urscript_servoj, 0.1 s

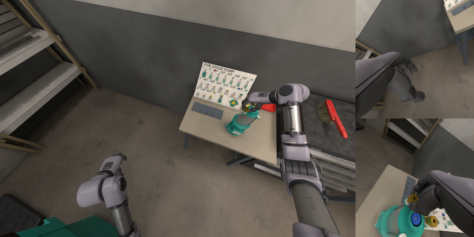R joints 32 42 81 66 -91 -46, 554 -475 1055, -1 -1 -100, 70 72 -1, 16, tips 14 32 124, 22 64 125, 5 62 124, -11 40 64, -27 38 57. L joints -15 -8 140 -7 -88 -9, 346 262 984, -1 6 -100, -100 2 1, 60, tips 15 -10 125, 24 -84 126, 5 -84 125, -14 -85 122, -36 -84 109. Torso joints 547. Base. Camera 225 -9 1643, 48 -7 -87, -14 -99 0
servoj([0.5601, 0.7245, 1.4173, 1.1580, -1.5923, -0.7961]) # right
rq_move(213) # right
set_thumb([0.014, 0.032, 0.124]) # right
set_index([0.022, 0.064, 0.125]) # right
set_middle([0.005, 0.062, 0.124]) # right
set_ring([-0.011, 0.040, 0.064]) # right
set_little([-0.027, 0.038, 0.057]) # right
servoj([-0.2602, -0.1324, 2.4437, -0.1148, -1.5435, -0.1498]) # left
rq_move(97) # left
set_thumb([0.015, -0.010, 0.125]) # left
set_index([0.024, -0.084, 0.126]) # left
set_middle([0.005, -0.084, 0.125]) # left
set_ring([-0.014, -0.085, 0.122]) # left
set_little([-0.036, -0.084, 0.109]) # left
set_torso([0.547])
set_base([0.000, 0.000, 0.0000])

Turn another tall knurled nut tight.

servoj([0.3818, 0.7378, 1.6601, 0.9065, -1.3894, -0.2076]) # right
rq_move(253) # right
set_thumb([0.020, 0.065, 0.108]) # right
set_index([0.020, 0.044, 0.117]) # right
set_middle([0.005, 0.045, 0.116]) # right
set_ring([-0.011, 0.040, 0.061]) # right
set_little([-0.027, 0.038, 0.055]) # right
servoj([-0.2591, -0.1314, 2.4432, -0.1153, -1.5431, -0.1495]) # left
rq_move(96) # left
set_thumb([0.015, -0.009, 0.125]) # left
set_base([0.000, 0.000, 0.0001])
